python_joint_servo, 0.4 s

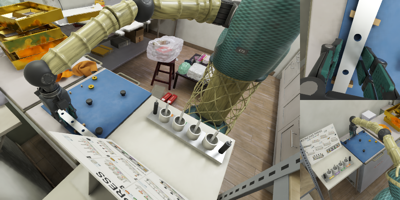R joints 99 25 44 38 -50 -73 -92, 1015 -420 37, -1 0 -100, -100 -10 1, 40. Torso joints 698. Camera 1092 81 567, -56 -42 -72, -65 76 7
arm.servo_j([1.727, 0.435, 0.767, 0.662, -0.874, -1.276, -1.609])
arm.gripper.move(0.040)
torso.move(0.698)

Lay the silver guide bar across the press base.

arm.servo_j([1.735, 0.437, 0.765, 0.668, -0.873, -1.280, -1.608])
arm.gripper.move(0.000)
